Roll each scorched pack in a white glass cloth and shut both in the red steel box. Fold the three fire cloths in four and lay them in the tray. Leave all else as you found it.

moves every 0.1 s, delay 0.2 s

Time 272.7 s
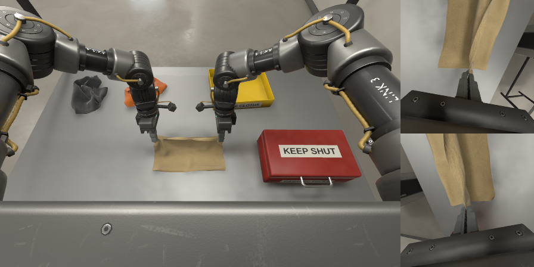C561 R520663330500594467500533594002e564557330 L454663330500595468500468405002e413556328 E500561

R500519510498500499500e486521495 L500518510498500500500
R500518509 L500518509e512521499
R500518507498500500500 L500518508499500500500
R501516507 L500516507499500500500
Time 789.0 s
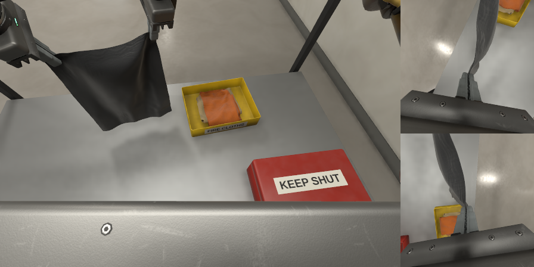C561 R469574362474593526462466586002e543506318 L415574338502593538538534414002e362504280 E500561

R517500510500503500500 L514499515500503500500 B494500518
R518500509500503500500 L515499516500504500500 B494500519
R520499509500504500500 L517500517500504500500 B494500519
R521499509500504500500 L518500518501504500500e516494515 B494500520
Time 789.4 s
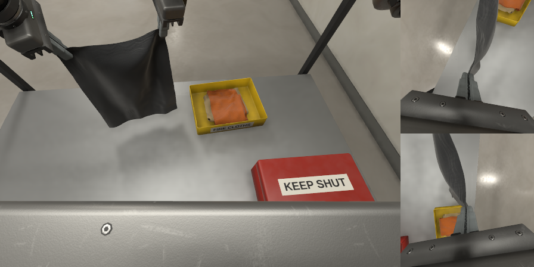C561 R476574367475593527467466588002e548506319 L420574345504593537533534412002e367502286 E500561

R523500511500504500500 L520500519501504500500 B493500521
R523501511500504500500 L520499519501504500500 B493500522
R524500510500504500500 L521499519500505500500 B493500523
R524500510500505500500e516497500 L522500519500505500500 B492500523
